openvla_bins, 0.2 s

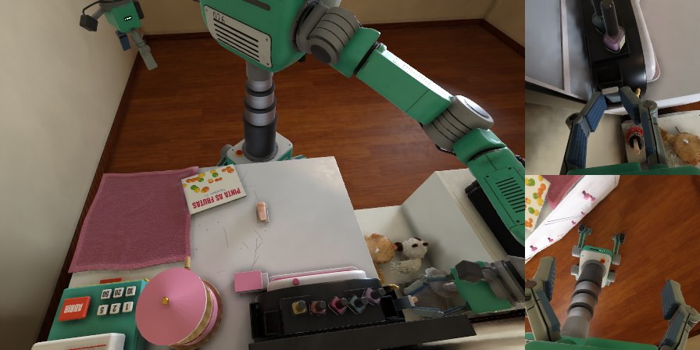R -333 -315 652, 0 57 82, -72 -57 40, 116. L 299 245 470, -67 50 55, -11 -80 59, 20. Base. Camera 637, 0 -57 -82

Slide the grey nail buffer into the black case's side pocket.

128 128 128 128 128 128 255 129 137 140 129 128 128 34 128 128 128
